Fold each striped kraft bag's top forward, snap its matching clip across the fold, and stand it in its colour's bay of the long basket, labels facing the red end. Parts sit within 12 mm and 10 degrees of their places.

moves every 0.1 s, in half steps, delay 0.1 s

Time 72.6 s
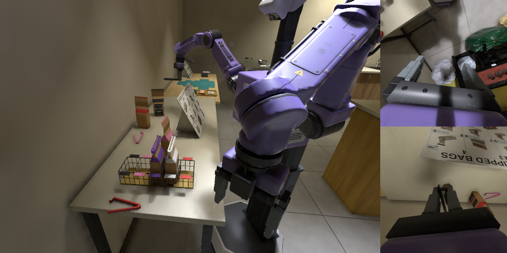C527 R481581596494600499514500401021e532506530 L526577307500600500574500433094e588490354

R500500500
hold
B500500496
B500500486
B500500470
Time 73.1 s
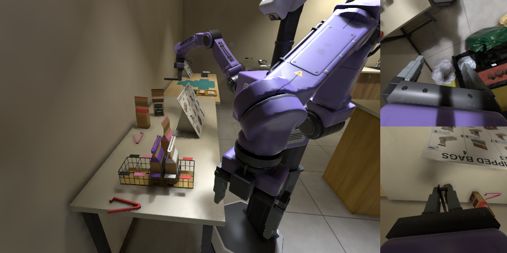C527 R483581598494600500512500401021e533506531 L525577308500600500573500432094e587490354

R504500503 L498500502 B500500454
B500500441
L497498506 B500500432
R504500502 B500500426
B500500423
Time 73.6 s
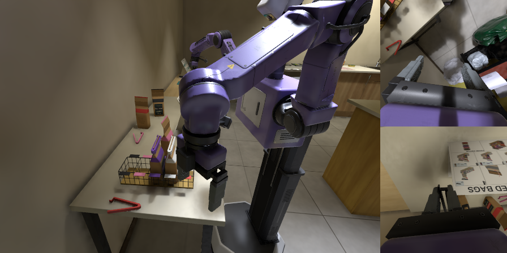C527 R519581619495600501492500400021e553506543 L499577327500600500558500418094e570490359

R502498500 B500500424
B500500429
R500500500 B500500438
B500500450
B500500464
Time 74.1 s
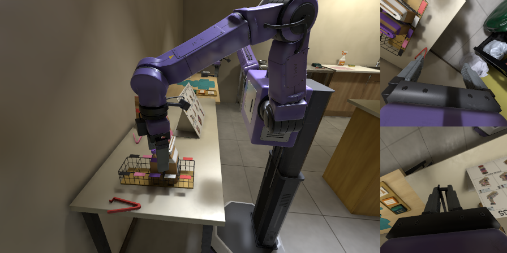C527 R564581634495600502469500405021e579506552 L475577354500600500537500407094e552490369

R497498497 L501500496 B500500480
R495498497 B504500493
R492498496 L502500493 B516500500
L499502496 B532500501
R488502502 B547500500
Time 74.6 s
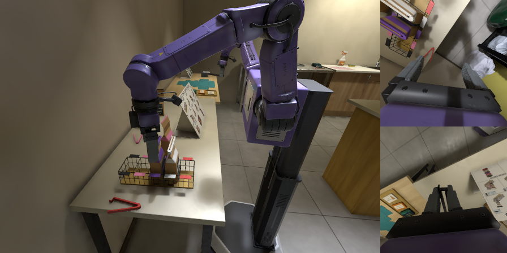C527 R566580635494600502465500406021e577506553 L469576359499600500534501406094e544490371

B554500499
B554500499
B546500499
B532500500
B515500501
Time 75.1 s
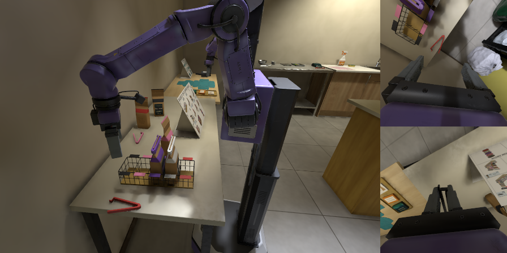C527 R539581641496600502465500406021e554506558 L442578365500600500533500406094e520490376

B503500508
B499500521
B499500537
R493498498 L497504497 B500500552
R489500497 B500500563
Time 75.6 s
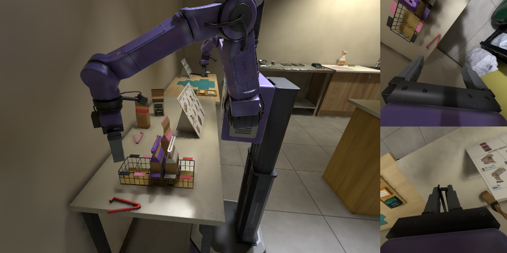C527 R523581637494600502474500404021e543506556 L451577354500600500542500409094e526490372

R493498495 L499502494 B500500572
R499498496 B500500576
B500500577
B500500574
B500500569
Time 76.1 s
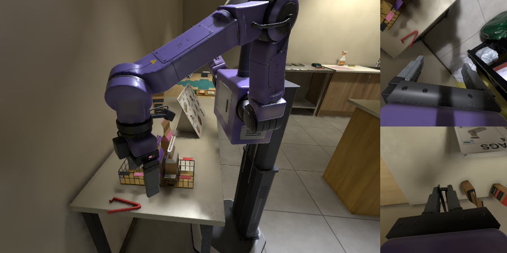C527 R474580617494600500500500400021e515506545 L479577325500600500564500423094e547490363

B500500560
B500500548
R504500503 L500500502 B500500534
B500500518
R503500505
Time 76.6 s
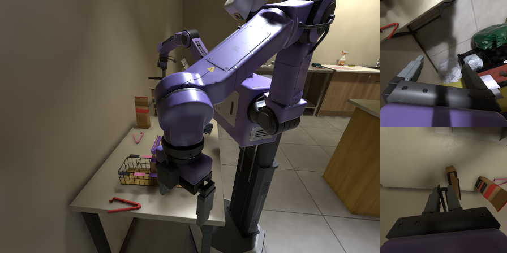C527 R449580600495600500515501401021e500506535 L498577312500600500575501434094e560490360

R503500505 L497498504
hold
R502500500
hold
hold
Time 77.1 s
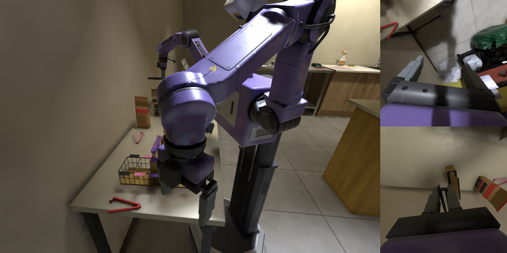C527 R449581601494600500515500401021e501506535 L498577312500600500575500434094e559490360

hold
hold
R502524502e488506498
R505544503e478512496
R507558504e476516497
R505550503
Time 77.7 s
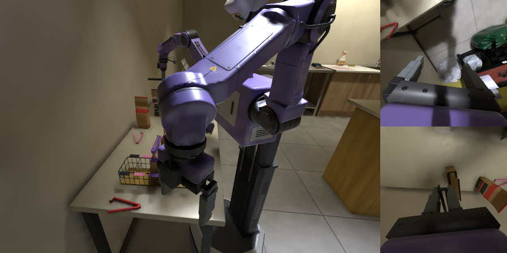C527 R450585601494600499515500401021e498508535 L498577312500600500575500434094e559490360

R504532503
R502514500
hold
R500500498
hold
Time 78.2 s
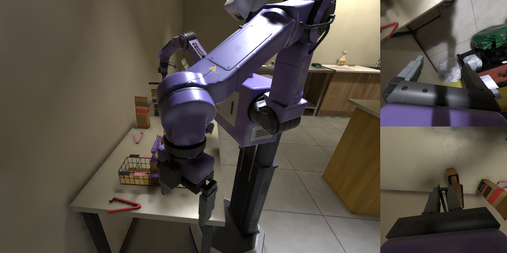C527 R450591602494600499515500401021e497509535 L498577312500600500575500434094e559490360

R500504498500500500490
R502518492499498504490
R501534484499498506490
R503536474499498506500
R502526470499498504500
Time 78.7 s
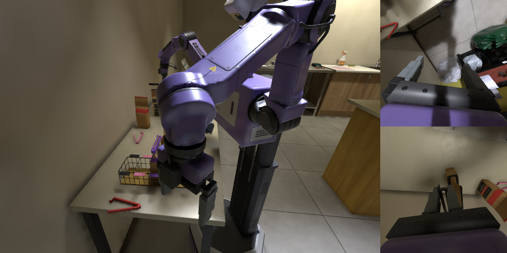C527 R450594600492600499516500401020e497508535 L498577312500600500575500434094e559490360

R502512470
R503508474
R504508478
R504512482
R503516484
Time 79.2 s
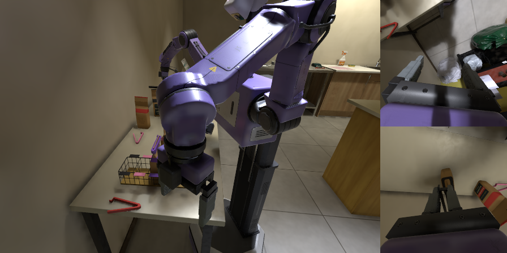C527 R451597594491600499516500401020e498506532 L498577312500600500575500434094e559490360

R503520486
R502522490
R501522494
R500520500
R500518502
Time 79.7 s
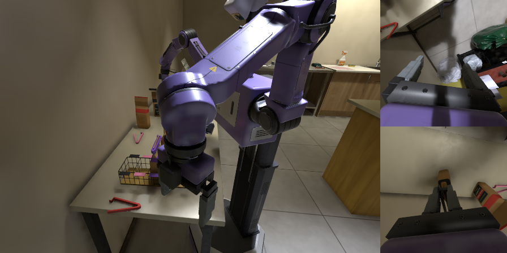C527 R452602592491600499517500401020e497506532 L498577312500600500575500434094e559490360

R500514502
R500512500
R500516498
R500520498
R500526500501500496500
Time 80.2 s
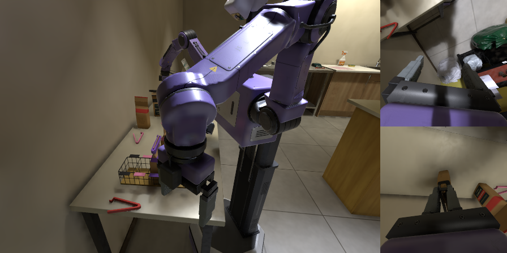C527 R452605592491600499516500401020e497508533 L498577312500600500575500434094e559490360

R500528500501500494500
R500532500502500492500
R500532498502500490500
R500524498
hold
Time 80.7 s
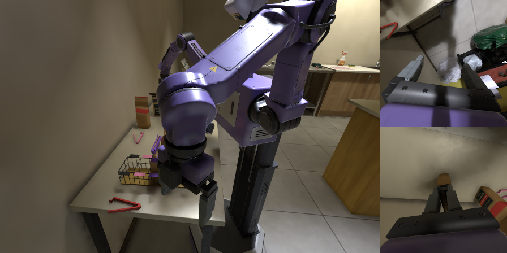C527 R452611592496600499517500401020e493511533 L498577312500600500575500434094e559490360

hold
hold
hold
hold
R498498500
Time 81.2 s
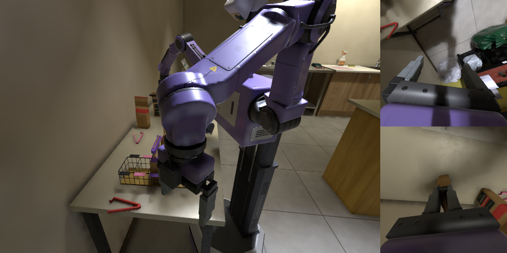C527 R452612592497600500517500401020e493511533 L498577312500600500575500434094e559490360

hold
hold
hold
R500498500500500500510
R500498500500500500503
hold
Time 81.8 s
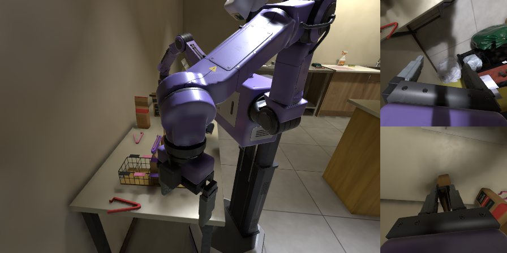C527 R451612592497600500517500401024e493511533 L498577312500600500575500434094e559490360

R500500500
R496502499
R478506499499500496500
R462512498499500494500
R464512497
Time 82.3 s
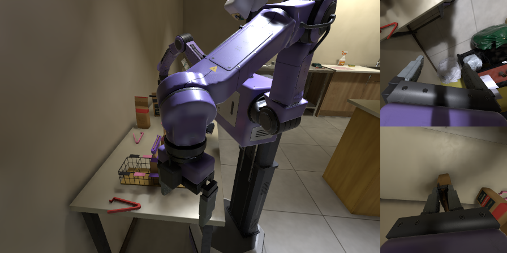C527 R449612592499600499517500401024e490513534 L498577312500600500575500434094e559490360

R478508497
hold
hold
hold
R500502500500500500490
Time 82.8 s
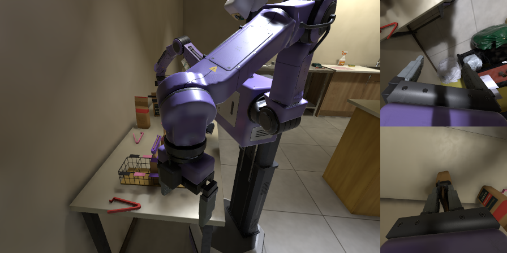C527 R446613591500600499517499401024e489515534 L498577312500600500575500434094e559490360

R500502500500500500490
hold
hold
R498500500500500500500
R500494500
R500488500
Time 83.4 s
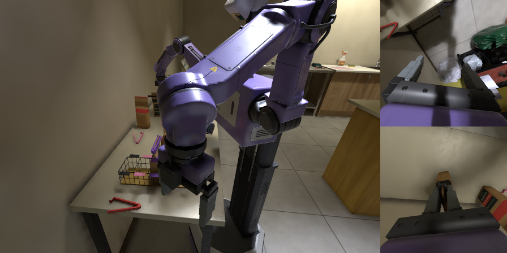C527 R446612591500600500517500401019e489515533 L498577312500600500575500434094e559490360

R502486500
R502486500
hold
hold
R500500500500500500496
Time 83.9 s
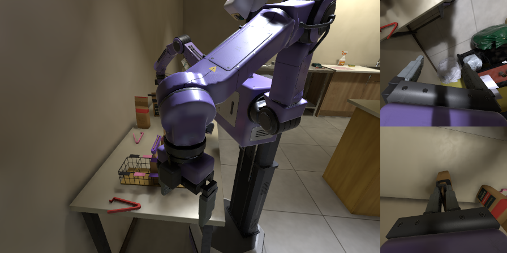C527 R446610591500600500517500401016e490514533 L498577312500600500575500434094e559490360

R500500502500500500490
hold
hold
R500500500
hold
hold
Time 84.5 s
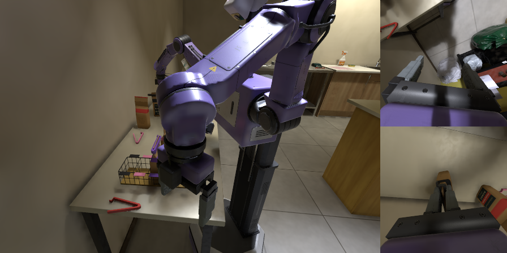C527 R446610591500600500517500401016e490514533 L498577312500600500575500434094e559490360

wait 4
R502500500500500500510
R502500500500500500508
hold
hold
R492496498
